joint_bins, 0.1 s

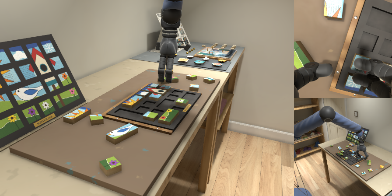R joints 5 119 -42 97 -50 24 19, 424 -907 860, 1 1 -100, 27 96 1, 37, tips 0 -31 159, 15 29 160, -15 29 160. Torso joints 591. Base. Camera 594 104 1190, -8 -92 -38, -100 8 3

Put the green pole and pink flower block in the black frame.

121 129 126 119 134 135 99 63 128 128 128 128 128 128 128 128 128 128 128 128 128
